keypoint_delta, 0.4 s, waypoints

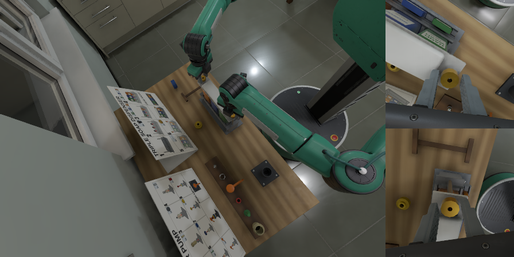R -85 765 495, 0 100 0, 61 0 80, 31. L 36 765 309, 1 100 0, 81 -1 -59, 31. Camera 958, -16 94 31, 99 17 0

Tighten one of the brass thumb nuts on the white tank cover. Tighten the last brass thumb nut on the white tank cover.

R500500500544499491456499509 L501500501507500538490499459
